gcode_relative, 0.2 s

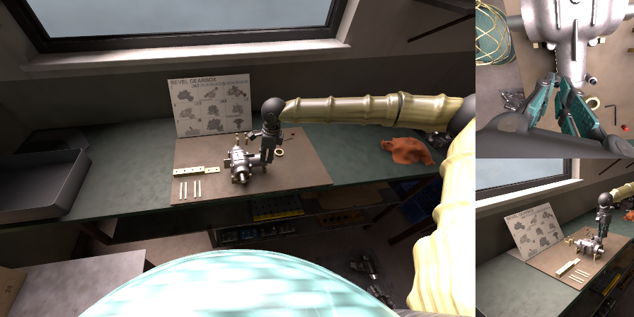R 668 -141 124, -1 0 -100, 97 -25 -1, 13. Base. Head -2 49. Camera 129 -2 736, 66 -2 -75, -3 -100 0

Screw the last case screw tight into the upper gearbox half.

G91 G1 X-7.6 Y-10.7 Z0.0 A-0.1 B0.0 C-3.7 S12.6
